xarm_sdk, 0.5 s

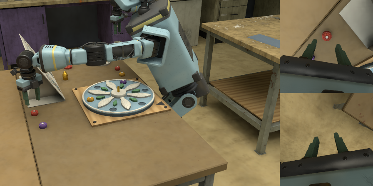R 350 -410 144, 0 -1 -100, 35 94 0, 43. L 600 558 82, -1 -1 -100, -50 -87 1, 53. Base. Camera -44 1879 835, 9 -89 -46, -99 -10 1
right.set_servo_cartesian([350.0, -409.9, 143.9, -179.7, 0.2, 159.7])
right.set_gripper_position(329)
left.set_servo_cartesian([599.7, 557.9, 81.7, 179.6, 0.1, -29.8])
left.set_gripper_position(407)
base.move(0.0, 0.0, 0.0)

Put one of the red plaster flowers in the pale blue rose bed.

right.set_servo_cartesian([350.1, -409.6, 143.8, -179.7, 0.2, 159.7])
left.set_servo_cartesian([601.6, 555.6, 22.4, 179.5, 0.1, -29.8])
base.move(-0.1, 0.0, 0.0)
